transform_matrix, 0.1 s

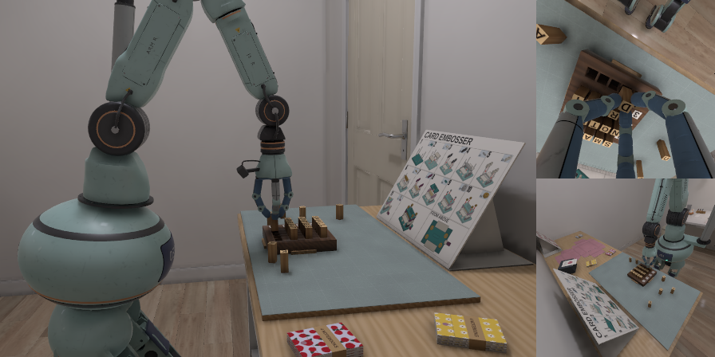R 319 14 90, 0 1 -100, 2 100 1, 16, tips 0 -15 146, 15 8 146, -14 8 147. Base. Camera 189 -1007 364, 11 98 -18, 99 -12 -3
matrix: -1.000 0.016 -0.004 0.319 0.016 1.000 0.007 0.014 0.004 0.007 -1.000 0.090; gripper: 0.016; thumb: 0.000 -0.015 0.146; index: 0.015 0.008 0.146; middle: -0.014 0.008 0.147
base: 0.000 0.000 0.000

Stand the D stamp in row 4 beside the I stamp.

matrix: -0.999 0.037 -0.007 0.320 0.037 0.999 0.021 0.014 0.008 0.021 -1.000 0.087; gripper: 0.000; thumb: 0.000 -0.013 0.145; index: 0.009 0.006 0.144; middle: -0.009 0.006 0.145
